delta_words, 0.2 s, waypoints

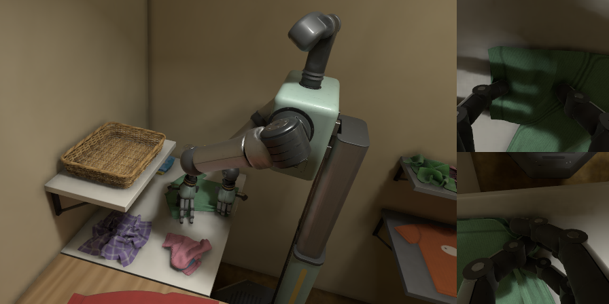R 112 1014 1072, 0 100 -3, -23 -3 -97, 0, tips 0 -6 145, 23 -12 140, 0 10 148, -23 -10 140. L -97 1015 1067, -23 97 -11, -39 1 92, 49, tips 0 34 145, 23 -101 131, 0 -33 146, -23 -103 129. Base. Camera 1833, 7 53 84, 99 -13 0

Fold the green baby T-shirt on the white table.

R down 2 tipaway 0 open 1t500527482i500500500m500479491r500499499 L down 3 near 2 tipnear 1 close 17t500490500i500497497m500510500r500500501 B500500500
